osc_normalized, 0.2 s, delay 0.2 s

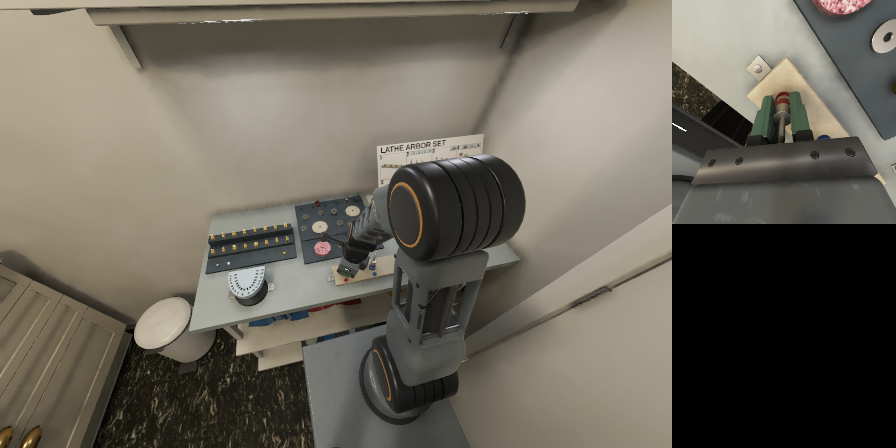R 363 29 41, 11 17 -98, 84 -54 0, 17. Base. Camera 17 147 663, 65 -16 -75, -24 -97 0

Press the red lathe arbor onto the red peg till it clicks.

[0.000, 0.000, 0.000, 0.000, 0.000, 0.000, 0.31, 0.000, 0.000, 0.000]
